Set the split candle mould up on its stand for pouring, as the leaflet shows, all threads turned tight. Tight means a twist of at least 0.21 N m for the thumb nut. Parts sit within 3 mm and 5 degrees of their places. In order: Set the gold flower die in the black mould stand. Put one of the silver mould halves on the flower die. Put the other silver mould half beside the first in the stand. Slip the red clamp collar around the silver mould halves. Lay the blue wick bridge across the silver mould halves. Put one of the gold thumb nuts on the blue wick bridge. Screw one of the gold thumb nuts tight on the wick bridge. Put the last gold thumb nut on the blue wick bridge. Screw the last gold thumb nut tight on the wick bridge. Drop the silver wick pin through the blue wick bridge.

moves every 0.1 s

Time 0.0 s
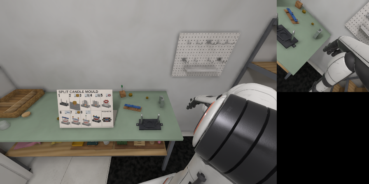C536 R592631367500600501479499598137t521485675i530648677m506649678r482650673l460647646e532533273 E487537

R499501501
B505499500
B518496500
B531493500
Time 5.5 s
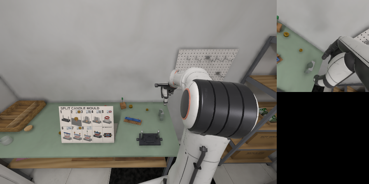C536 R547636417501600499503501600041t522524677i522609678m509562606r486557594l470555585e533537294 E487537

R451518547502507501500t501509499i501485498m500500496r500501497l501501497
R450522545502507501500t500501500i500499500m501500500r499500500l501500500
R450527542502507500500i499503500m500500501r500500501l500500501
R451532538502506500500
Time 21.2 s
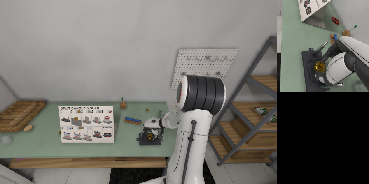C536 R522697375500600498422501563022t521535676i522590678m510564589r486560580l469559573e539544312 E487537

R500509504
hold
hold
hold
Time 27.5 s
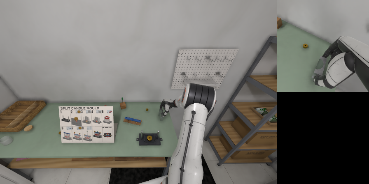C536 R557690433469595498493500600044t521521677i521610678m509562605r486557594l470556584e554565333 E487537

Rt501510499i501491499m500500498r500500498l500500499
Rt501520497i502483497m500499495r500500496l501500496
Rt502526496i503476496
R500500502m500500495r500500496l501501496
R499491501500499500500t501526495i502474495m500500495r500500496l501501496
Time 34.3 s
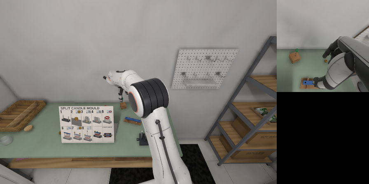C536 R473647434492600505563501578054t521515676i521618678m509562606r486557594l469555584e505552318 E487537

R495536492500507498500
R498525494
R499512497
R500505500
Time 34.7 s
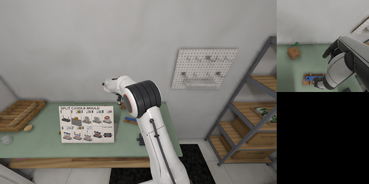C536 R472658431494600506568500573054t521515676i521618678m509562606r486557594l469555584e501554320 E487537

hold
hold
hold
B501504500
R500502502 B503512500
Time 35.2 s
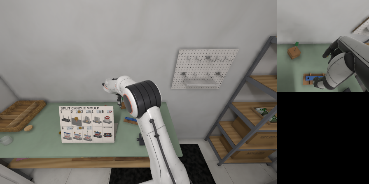C536 R472658431494600506568500574054t521515676i521618678m509562606r486557594l469555584e501554320 E487537

B506522500
B509532500
B511539500
B513546500
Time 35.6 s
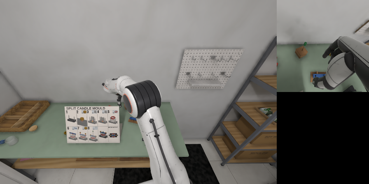C536 R472658431494600506568500574054t521515676i521618678m509562606r486557594l469555584e501554320 E487537

B515553500
B516558500
B517562500
B518564500
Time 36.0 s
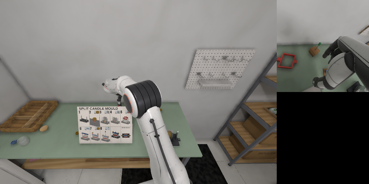C536 R472658431494600506568500574054t521515676i521618678m509562606r486557594l469555584e502554319 E487537

B518566500
B518565501
B517564501
B516559500
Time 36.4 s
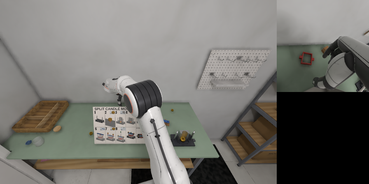C536 R473658431494600506568500574054t521515676i521618678m509562606r486557594l469555584e503554319 E487537

B515555500
B514550500
B512544500
B509536500
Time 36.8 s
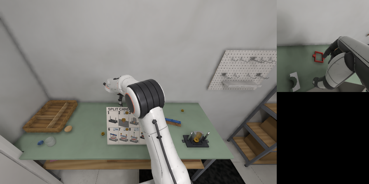C537 R476657429494600506568499574054t521515676i521618678m509562606r486557594l469555584e508551315 E487537

B507527500
B505518499
B502509499
hold
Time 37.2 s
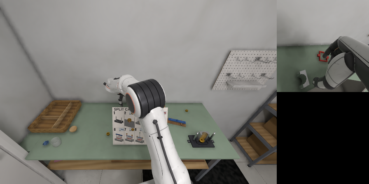C537 R477657429494600506568500574054t521515676i521618678m509562606r486557594l469555584e509551315 E487537

hold
hold
hold
hold
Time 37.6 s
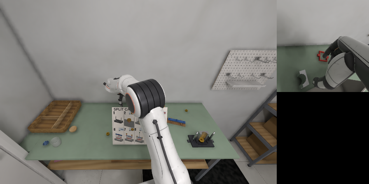C537 R476657429494600506568500574054t521515676i521618678m509562606r486557594l469555584e508551315 E487537

hold
hold
E488505
E462514
E434524
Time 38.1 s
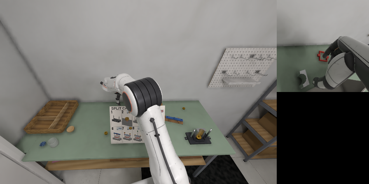C538 R466657427494600505564500577054t521515676i521618678m509562606r486557594l469555584e503551316 E484538

E418530
E426527
E451518
hold
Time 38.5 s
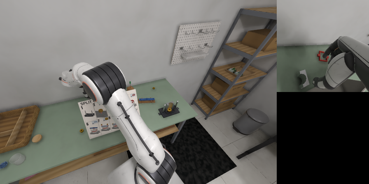C544 R406654409492600503537500593054t521515676i521618678m509562606r486557594l469555584e476549314 E466544

hold
hold
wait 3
Ri501501500
Rt500496501i502506501m500500507
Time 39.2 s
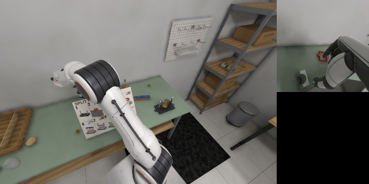C545 R400654406492600503534500594054t521515676i521618678m509562606r486557594l469555584e473548314 E464545

Rt500486501i505512502m498507533
Rt500479501i507523501m498541563
Rt501477499i508521499m500574561
Rt500483497i507515497m502570536
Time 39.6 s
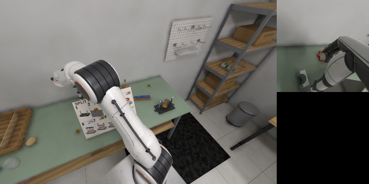C545 R400654406492600503534500594118t521490677i530643679m508615675r486557594l469555584e473548314 E464545

Ri505507498m501542509
Rt500496499m501522500
hold
hold
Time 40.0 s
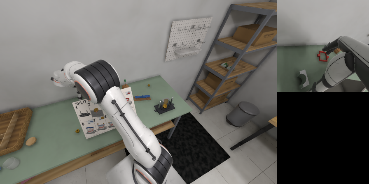C545 R400654406492600503534500594137t521484675i534649677m509648678r486557594l469555584e473548314 E464545

R500503502500501500500t500505501i500499500m500499500
R495511504499508499500t500510501i500494501m500492500
R490521506499517498500t500513501i500489501m500487500
R486528502498525497500t500514500i500486500m500488500
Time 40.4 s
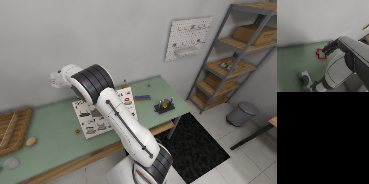C545 R397659407495600503550500586122t522496677i534639678m509639678r486557594l469555584e467554317 E464545

R485530496498530497500t500513500i500488500m500487500
R486530489498531497500t500513500i500489500m500488500
R489529481498531498500t500514500i500488500m500488500
R493524479498527498500t500514500i500488500m500488500
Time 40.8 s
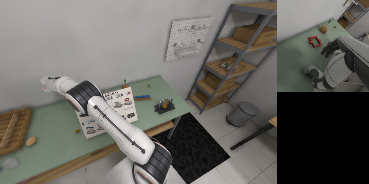C545 R392671401499600502584500554089t522513677i533623678m509624678r486557594l469555584e452575323 E464545

R497519484498518499500t500511500i500488500m500488500
R501514492499509500500t500510500i500488500m500488500
R502508498499503500500t500509500i500488500m500488500
Rt500508500i500488500m500488500
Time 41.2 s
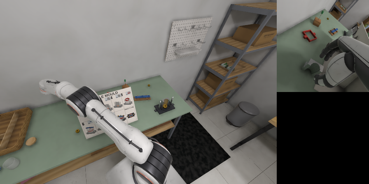C545 R391676398500600500590500543061t522526677i533608678m509608678r486557594l469555584e448583324 E464545

Rt500508500i500488500m500488500
Rt500509500i500488500m500488500
Rt500509500i500495500m500495500
R502501500t500508500i500495500m500495500
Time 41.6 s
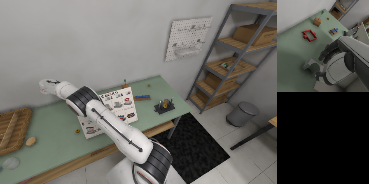C545 R391675398500600500590500543039t522536677i533596678m509596678r486557594l469555584e448583324 E464545

R503501500t500503500i500497500m500497500
Rt500499500i500499500m500499500
Rt500505499i500496499m500497499r500500498l501501499
Rt499500500i500499500m501500500r499500500l501500500
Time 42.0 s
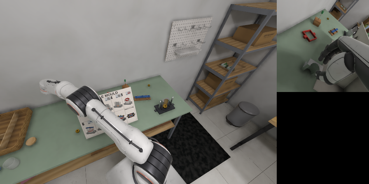C545 R392675397500600500590500543032t522540676i534593678m509593677r486557593l470556584e448582324 E464545

Rt500505499i500497499m500498499r500500499l501500499
R502502501t500499500i500501500m500500501r500500501l500500501
R505509505
R509518510m500501501
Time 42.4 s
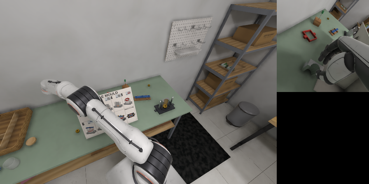C545 R393678399500600500590500543032t521540676i533592678m509593678r486557594l470556585e448583325 E464545

R509525511
R507527509
R504523505
R502518502
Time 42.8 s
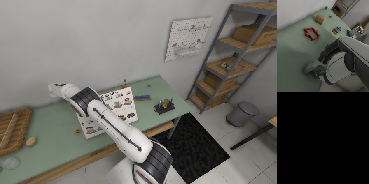C545 R395688402500600500590500543032t521540676i534593678m509593678r486557594l470556585e448587327 E464545

R501511501
hold
hold
hold
Rt500503501i500497501m500495500
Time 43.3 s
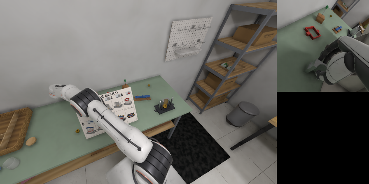C545 R395689402500600500590500543032t521540676i534593678m509593678r486557594l470556585e447588328 E464545

Rm500494500
Rt500504500i500495500
Rt500506500i500493500m500494500
Rt500506500i500494500m500494500
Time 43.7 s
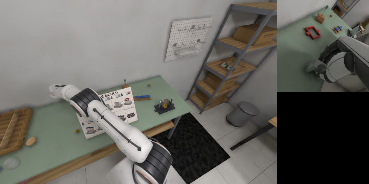C545 R395689402500600500590500543020t522545677i534586678m509586678r486557594l470556585e448588328 E464545

Ri500494500m500494500
Rt500505500i500493500m500494500
Rt500505500i500494500m500494500
Rt500506500i500493500m500494500
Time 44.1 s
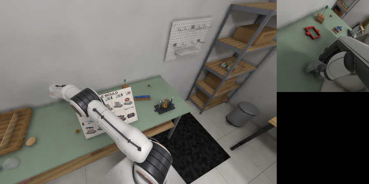C545 R395689402500600500590500543006t522551677i534579679m509578679r486557594l470556585e448588328 E464545

Rt499506499i500494499m500498499
Rt500503499i500497499m500497499
Rt501513495i498494497m499493496r500500497l501500498
R501501500t502522492i497490496m499489495r500500496l501500496
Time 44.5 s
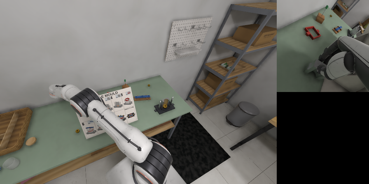C545 R395689402500600500590500543002t522553676i534576678m509577678r486557593l470556584e448588328 E464545

R501499500t503527490i497487495m499487493r500500496
R501497501r500500496l501501496
R501494501i497487495r500500496l501501496
R503490503r500500496
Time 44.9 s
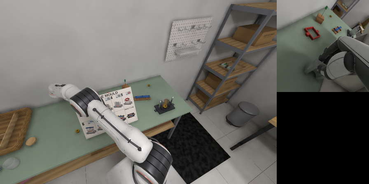C545 R396688402500600500590500543001t522554676i534576678m510576678r486557587l470557578e448588327 E464545

R508483507r500501496l500501497
R518477514r500501496l500501497
R534475523
R548475529r499501496l500501497
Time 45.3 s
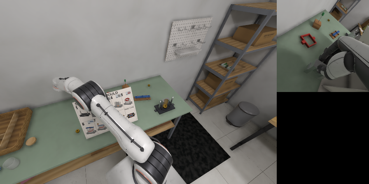C545 R406678409500600500590500543001t522554676i534576678m510576678r486558583l470558575e453579329 E464545

R556475528499499500500
R558474525499498500500
R558474522500498499500r500502499l500501499
R559475521500498499500
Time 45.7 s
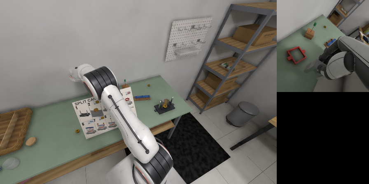C545 R431666419499600499589501546001t522554676i534576678m510576678r486559580l469559573e468564330 E464545

R559475520500498499500
R560476519r499502499
R561477517501501499500
R562479513500504499500
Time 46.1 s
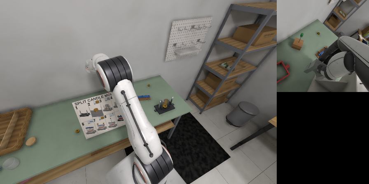C545 R458656426499600500588501547001t522554676i534576678m510576678r485561580l469560572e482552328 E464545

R564480509500509499500
R565483505500513499500
R565486501500516498500
R566488497500520498500
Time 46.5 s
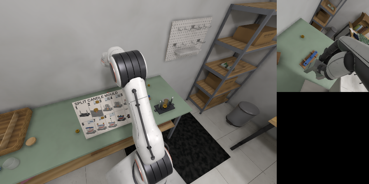C545 R486648426499600500596501528001t522554676i534576678m510576678r485561580l469560572e494546326 E464545

R565490493500524499500
R566492490499528499500
R565495486499530498500
R564497484499532498500
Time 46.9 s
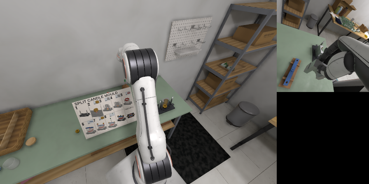C545 R515644420500600501599500486001t522554676i534576678m510576678r485561580l469560572e503545327 E464545

R564498481499535499500
R564501480499536499500
R563504479498536499500
R562507479498536499500
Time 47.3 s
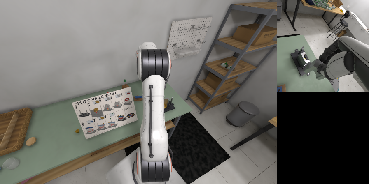C545 R543644410499600500578501437001t522554676i534576678m510576678r485561580l469560572e513546331 E464545

R561512480499536499500
R557518481499533499500
R546525485498526499500
R530527491499517499500
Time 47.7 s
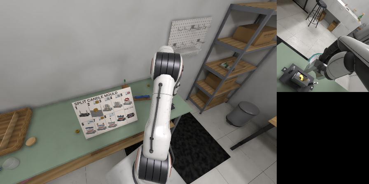C545 R564653401500600499543500410001t522554676i534576678m510576678r485561580l469560572e526552337 E464545

R515524496499509499500
R506516500500504499500
R501509501
hold
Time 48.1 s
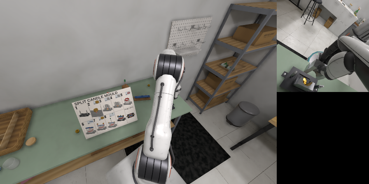C545 R567659400501600499537499407001t522554676i534576678m510576678r485561580l469560572e529555340 E464545

R500500502
hold
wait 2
R500501503
hold
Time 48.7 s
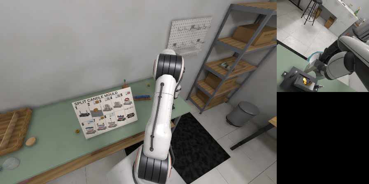C545 R567658400501600500538499407001t522554676i534576678m510576678r485561580l469560572e529555340 E464545

hold
R500501502
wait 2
R504506497500498501500
R509514491500496501500
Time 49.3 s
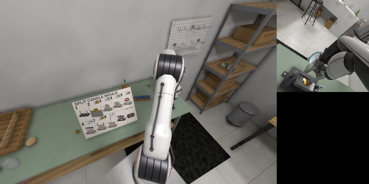C545 R568660399500600499540499408001t522554676i534576678m510576678r485561580l469560572e529555339 E464545

R510527489501496500500
R507537492
R500538500501501500500
R494534509501504500500
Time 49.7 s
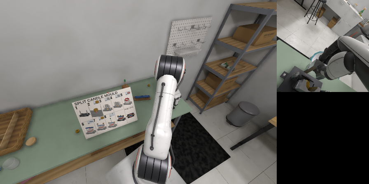C545 R570675397500600501541501409001t522554676i534576678m510576678r485561580l469560572e530557341 E464545

R492525513501504500500
R495516510500502500500
R498508506
hold
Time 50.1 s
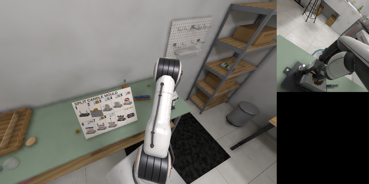C545 R568681400501600501538500407001t522554676i534576678m510576678r485561580l469560572e531563346 E464545

R500501503
hold
hold
R498503504
R496507507
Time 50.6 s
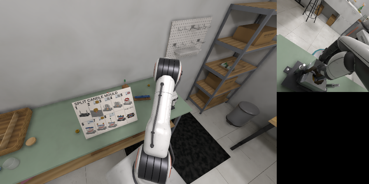C545 R567682400500600501538501407001t522554676i534576678m510576678r485561580l469560572e531563347 E464545

R496507509
R498505508
R499504505
R500503503
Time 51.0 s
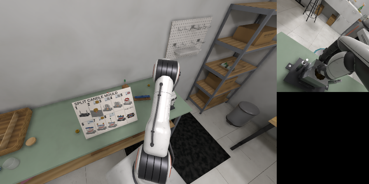C545 R566684403501600501538501407001t522554676i534576678m510576678r485561580l469560572e530565349 E464545

R500504503
R500506502
R500508502
R500507502
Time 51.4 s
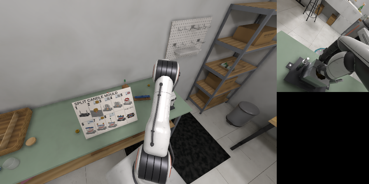C545 R566686403501600501538501407001t522554676i534576678m510576678r485561580l469560572e530567349 E464545

hold
R500502502
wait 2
R501503502t502516495i498492497m499493497
Rt500503499i500499499m500499499
Rt500499500i500501500m500501500
R500501502t500499500i500502500m500501500
